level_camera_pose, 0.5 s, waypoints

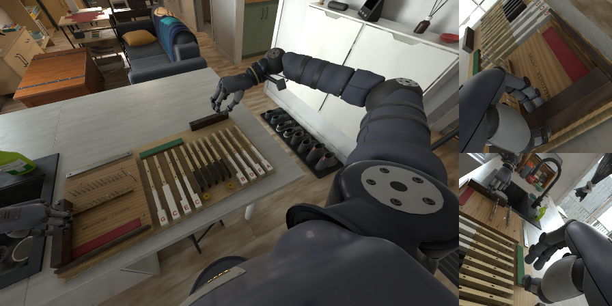R -26 368 471, -41 90 -13, -86 -43 -28, 13, tips 15 33 125, 24 61 125, 7 61 125, -10 41 66, -22 39 60. L -498 523 129, 4 100 3, -88 5 -47, 26, tips 15 -27 125, 24 -68 125, 6 -68 126, -10 -42 58, -22 -41 52. Base. Camera 1500, 0 79 62, 100 0 0
R494592368459590487414457472013t500500500i500500500m500500500r500500500l500500500 L375631282504600503412505453026t500500500i500500500m500500500r500500500l500500500 B500500500

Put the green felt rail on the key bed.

R494592368458590487414456473012t500501500i500499500m500499500l501500500 L375629282505600503412506453027t500501500m500501500r500500506l501501506 B500500499
